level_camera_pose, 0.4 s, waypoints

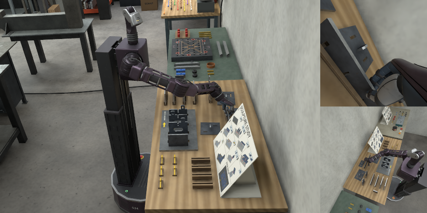R 342 1202 1652, -2 92 -39, 100 0 -5, 0, tips 12 32 103, 19 44 105, 5 44 105, -8 33 52, -17 32 46. Base. Camera 1246, -4 56 83, 100 7 0
R585801663498592461600500495000t500500500i500500500m500500500r500500500l500500500 B500500500

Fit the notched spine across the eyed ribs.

R585794663498592461600500495000t507539473i496480488m498479485
